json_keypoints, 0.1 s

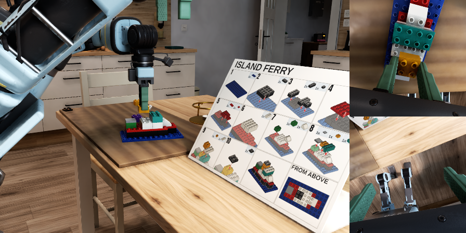R 419 -199 371, 0 0 -100, 0 -100 0, 110. L 464 181 114, 0 0 -100, -12 -99 0, 30. Base. Camera 190 -823 341, 34 91 -25, 94 -35 0
{"right": {"points": [419.0, -198.8, 491.0, 419.0, -133.8, 371.0, 419.0, -263.8, 371.0]}, "left": {"points": [464.3, 180.3, 233.9, 460.8, 155.6, 113.9, 467.1, 205.6, 114.0]}, "base": [0.0, 0.0, 0.000]}

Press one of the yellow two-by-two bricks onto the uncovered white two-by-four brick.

{"right": {"points": [419.4, -198.6, 490.7, 419.4, -133.5, 370.7, 419.4, -263.5, 370.7]}, "left": {"points": [466.4, 180.9, 220.8, 463.9, 160.6, 100.9, 468.9, 199.8, 100.7]}}
